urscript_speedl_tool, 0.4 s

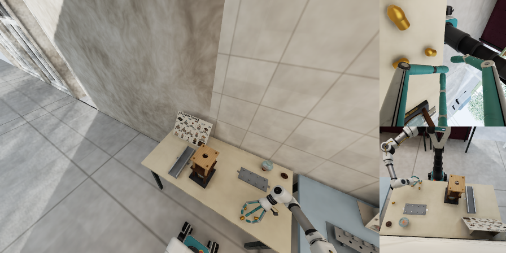R 386 1074 175, -65 71 -29, -65 -71 -28, 29, tips 0 8 184, 23 13 199, -23 14 200. Base. Camera 1148, 0 71 70, 100 1 0

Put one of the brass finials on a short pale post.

speedl(in_tool([-0.004, -0.065, 0.068, 0.00, -0.05, 0.05]), a=5)
rq_move(196)
set_thumb([0.000, 0.037, -0.027])
set_index([0.000, 0.000, 0.000])
set_middle([0.000, 0.000, 0.000])
set_base([0.000, 0.000, 0.000])
